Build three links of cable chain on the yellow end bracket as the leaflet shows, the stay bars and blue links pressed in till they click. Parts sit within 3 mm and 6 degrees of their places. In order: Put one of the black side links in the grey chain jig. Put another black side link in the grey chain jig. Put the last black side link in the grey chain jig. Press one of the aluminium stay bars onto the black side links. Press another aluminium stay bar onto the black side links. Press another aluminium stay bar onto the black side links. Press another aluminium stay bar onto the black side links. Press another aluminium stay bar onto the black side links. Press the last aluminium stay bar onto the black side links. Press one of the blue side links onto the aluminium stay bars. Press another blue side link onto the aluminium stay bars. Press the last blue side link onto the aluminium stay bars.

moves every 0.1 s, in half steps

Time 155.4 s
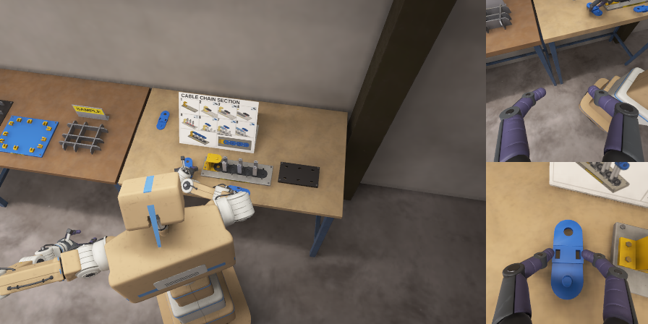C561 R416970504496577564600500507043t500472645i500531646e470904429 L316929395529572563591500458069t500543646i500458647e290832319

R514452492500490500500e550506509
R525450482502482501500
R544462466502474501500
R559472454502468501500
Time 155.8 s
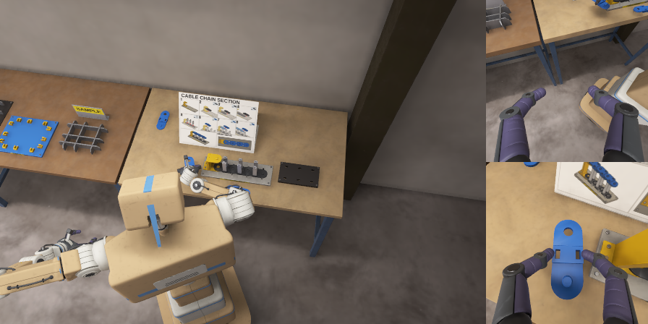C561 R422962498486576563598500522043t500472645i500531646e486907429 L316929395529572563591500458069t500543646i500458647e290832319

R562476451502464501500
R559476456503464502500e603504464
R559474461503462502500e598494466
R556472466503462502500
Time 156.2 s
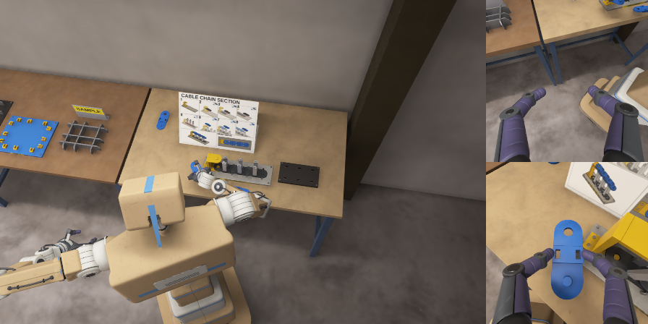C561 R434956489469574559588500547043t500472645i500531646e509908421 L317929395529572563591500458069t500543646i500458647e290832319

R554470469503462502500
R555468470502460501500
R556466480500462500500
R557466490498462499500
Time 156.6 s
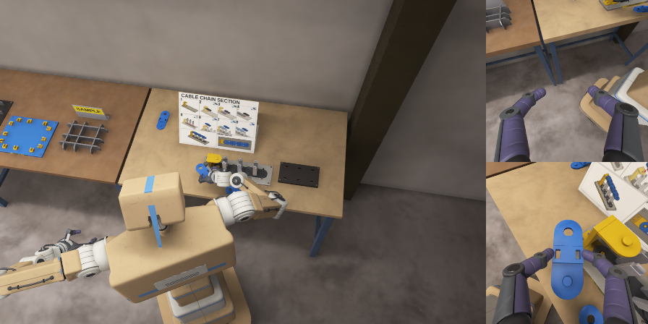C561 R445950484453573550572498569043t500472645i500531646e526902418 L317929395529572563591500458069t500543646i500458647e290832319

R557464502497460501500
R556460515496460500500
R553458528495460497500
R549460539496462495500
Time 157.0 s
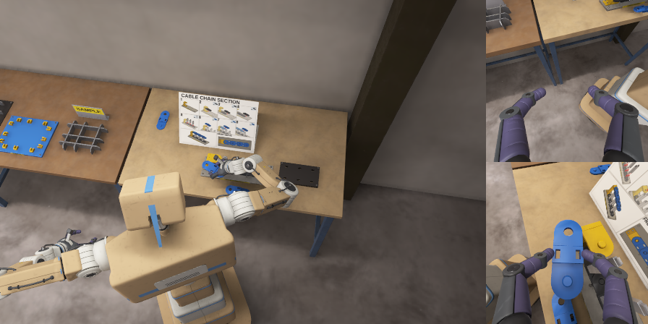C561 R456942488443575533549499587043t500472645i500531646e536890426 L317929395529572563591500458069t500543646i500458647e290832319

R551458552498462496500
R548460555497464498500
R545468553498470499500
R538484546498476499500
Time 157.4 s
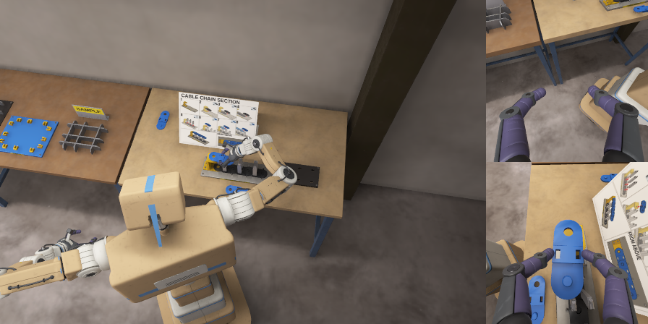C561 R465935499437576518526499596043t500472645i500531646e534880438 L317929396529572563591500458069t500543646i500458647e290832319

R527506533500480500500
R516526519501484498500
R508534507
R502530501
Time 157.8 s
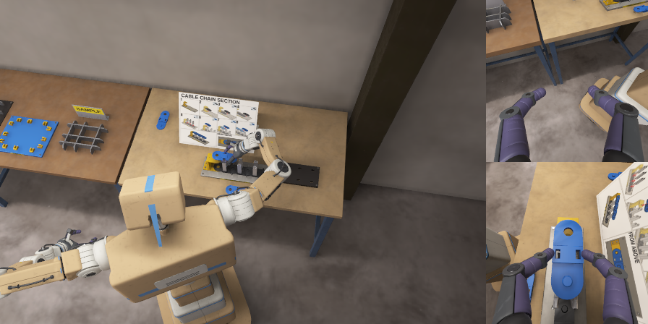C561 R468941503436576511517500599043t500472645i500531646e528877444 L317929396529572563591500458069t500543646i500458647e290832319

R501518498500500500500
R501506498
R501500498
hold
Rt500534486i500449473
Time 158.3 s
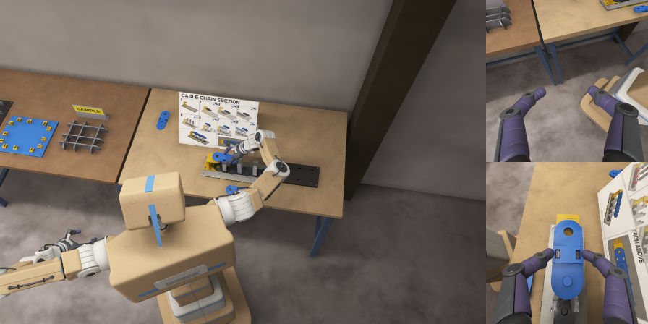C561 R468943503436576511517500599043t500472645i500531646e527878445 L317929395529572563591500458069t500543646i500458647e290832319

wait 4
R499498497
hold
hold
hold
R500502496
R500506496
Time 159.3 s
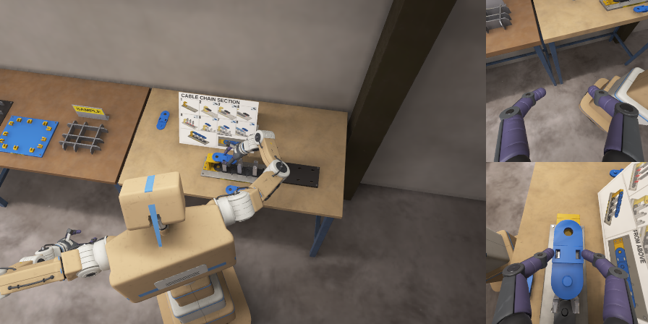C561 R468944503436576511517500599043t500472645i500531646e527879445 L317929395529572563591500458069t500543646i500458647e290832319

R502510497
R502510497
R499506497
R498502496
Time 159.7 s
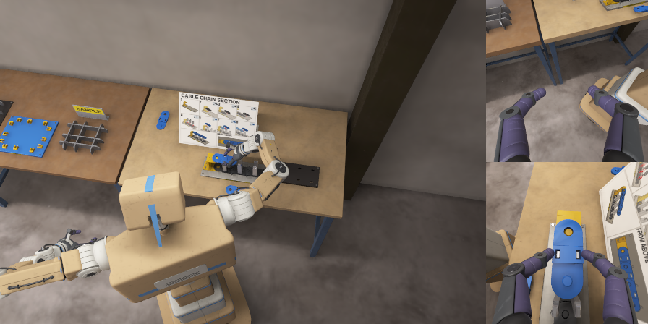C561 R468946503436576511517500599043t500472645i500531646e526879445 L317929395529572563591500458069t500543646i500458647e290832319

R498498499
R500500500
R503502499
R504504498
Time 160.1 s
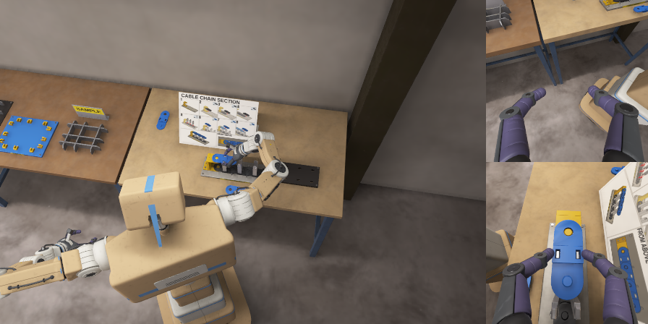C561 R468947503436576511517499599043t500472645i500531646e526880445 L317929395529572563591500458069t500543646i500458647e290832319

hold
hold
hold
R504516498
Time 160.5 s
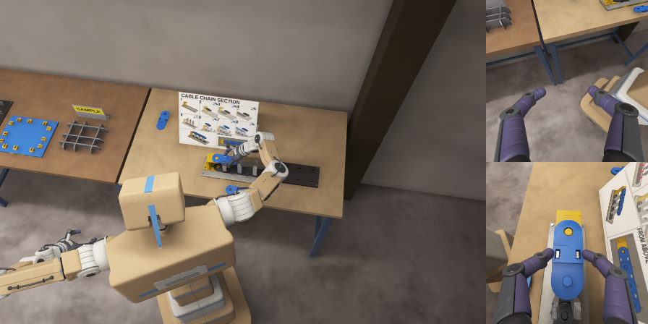C561 R468947503436576512517499599043t500472645i500531646e526880445 L316929395529572563591500458069t500543646i500458647e290832319

R505526496
R505526496499502497500t500535485i500451475
R505524496
hold
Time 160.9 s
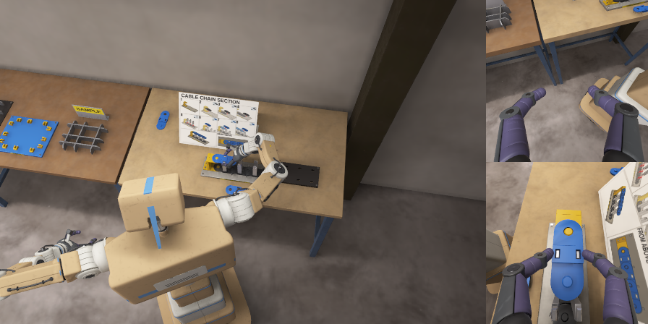C561 R468947503435575513517498598043t500472645i500531646e525880445 L316929395529572563591500458069t500543646i500458647e290832319

hold
R502510497498500499500t500519494i500472491
R502498497500500500500t500501500i500500501
R502498497t500498500i500502500
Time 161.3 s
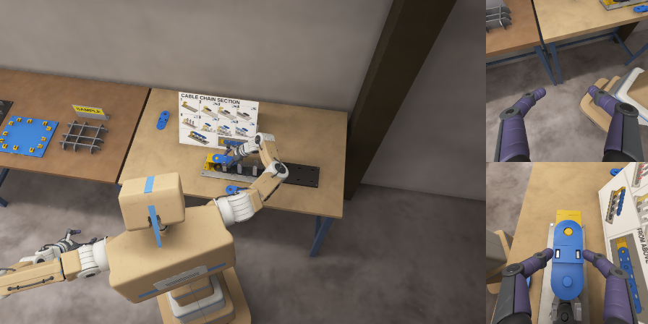C561 R468947503435575513517498599046t500470645i500532646e526880444 L317929396529572563591500458069t500543646i500458647e290832319

Rt500496500i500503500
R500498496t500489500i500509500
Rt500487500i500511500
Rt500491500i500507500
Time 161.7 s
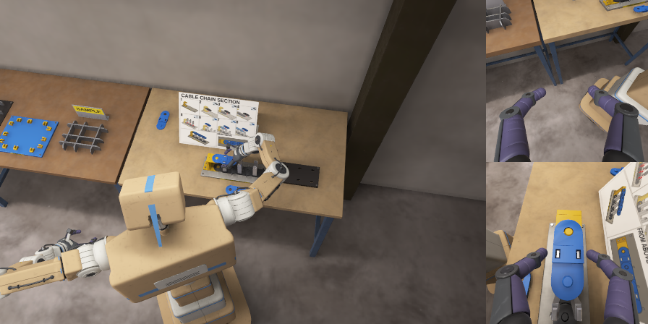C561 R468947503435575512517498598066t500458645i500541646e526880444 L317929395529572563591500458069t500543646i500458647e290832319

Rt500497500
R504494498
R507482497
R508470495500504500500
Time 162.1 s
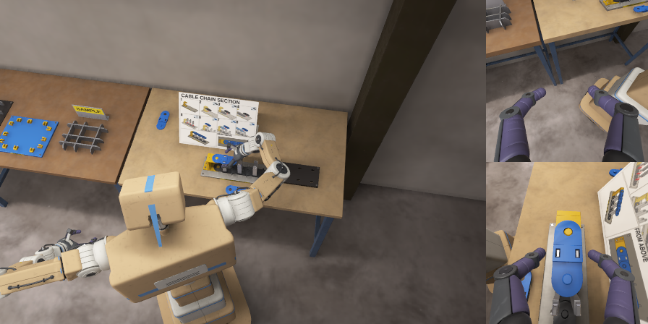C561 R469945503436575513518498598069t500457645i500542646e527880443 L317929395529572563591500458069t500543646i500458647e290832319

R509466494500516500500
R511464493500528500500
R511468490500532500500e542498462
R510476487500532500500
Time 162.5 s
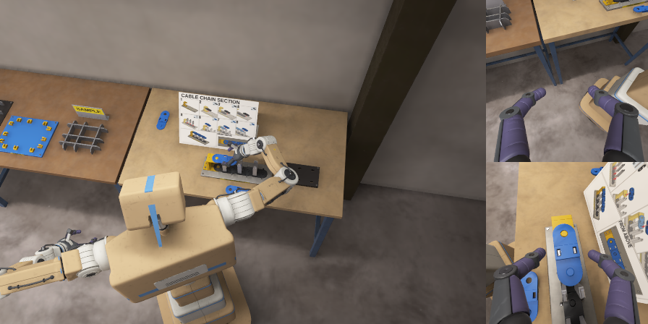C561 R471938501440576525537498593069t500457645i500542646e535880437 L317929395529572563591500458069t500543646i500458647e290832319

R510484483502532501500
R512490479501534503500
R511494474499532502500
R511496470500530500500
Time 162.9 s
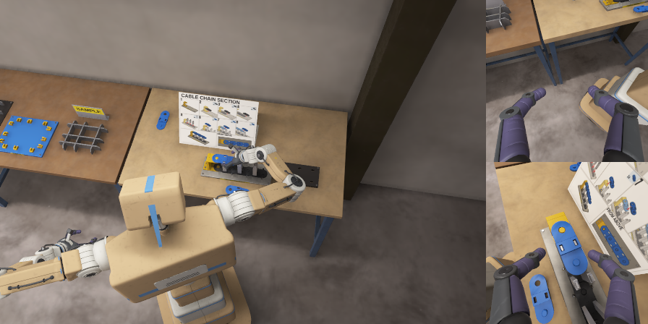C561 R473937497448576539559499581069t500457645i500542646e542880428 L317929395529572563591500458069t500543646i500458647e290832319

R514496466500530500500
R515496464500526500500
R516494470
R515494476
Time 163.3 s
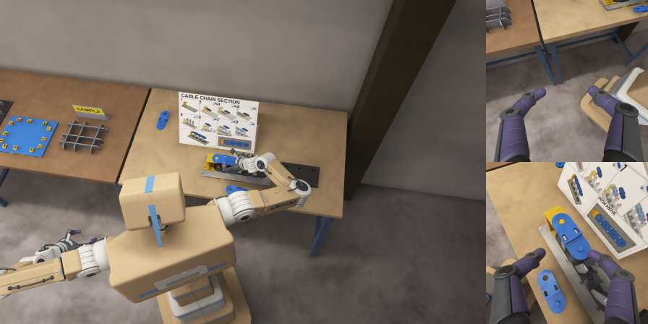C561 R476936491454576546570499571069t500457645i500542646e548878421 L317929395529572563591500458069t500543646i500458647e290832319

hold
hold
R501498498
hold
hold
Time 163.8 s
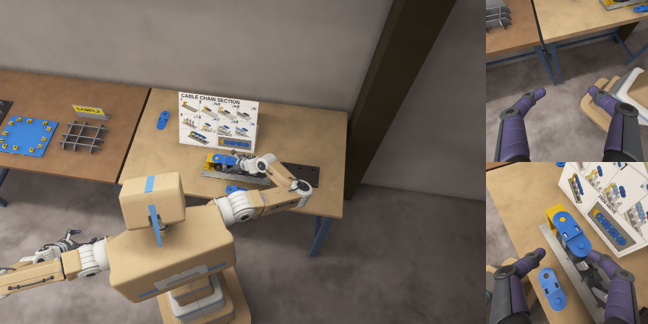C561 R477936490454576546570499572069t500457645i500542646e549876420 L317929396529572563591500458069t500543646i500458647e290832319

B501500501
B504499508
B510498518
B516498529
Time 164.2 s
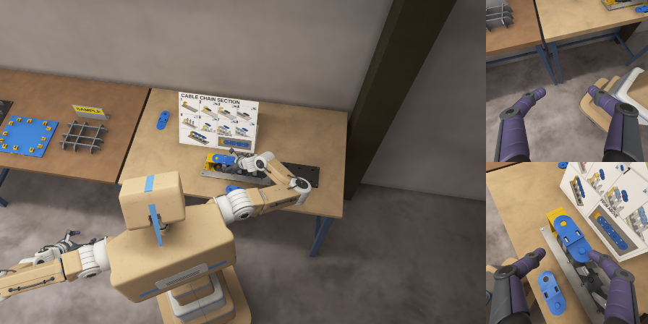C561 R473936493453576545568499574069t500457645i500542646e547877425 L316929394527572564592500461069t500543646i500458647e291832317

B522497541
B528496551
B533495560
B537495567
